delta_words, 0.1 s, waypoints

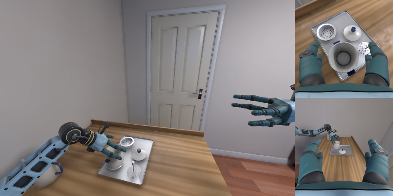R 340 140 338, -94 7 33, 32 -11 94, 112, tips 19 -66 131, 19 66 131, -19 66 131, -19 -66 131. L -165 389 434, 52 71 48, 67 0 -74, 112, tips 19 66 131, 19 -66 131, -19 -66 131, -19 66 131. Base. Head 2 17. Camera 502, 0 29 96, 100 0 0

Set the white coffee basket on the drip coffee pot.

R left 1 tipaway 0 L right 1 down 5 away 1 tipaway 1t500500500r500500500 B500500500
